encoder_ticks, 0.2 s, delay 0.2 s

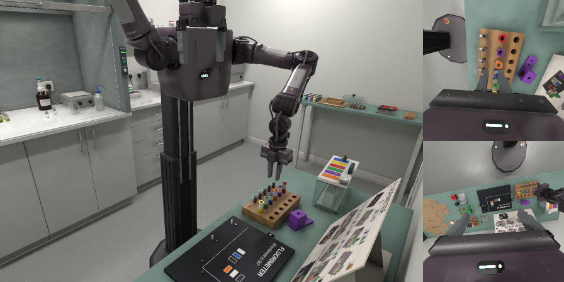R joints -4 147 32 108 -84 60 132, 392 -267 586, 0 0 -100, 0 100 0, 110. L joints 84 20 -111 93 -67 -7 79, 434 62 140, 0 0 -100, 99 11 0, 22. Torso joints 926. Base. Camera 904 -712 639, -68 63 -38, 68 74 2
1997,3719,2413,3280,1093,2726,3546,110,3001,2280,781,3110,1286,1964,2945,22,926,0,0,2048

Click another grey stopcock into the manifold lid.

1997,3719,2414,3280,1093,2726,3548,110,2946,2158,789,3044,1287,1930,2996,22,926,0,0,2048
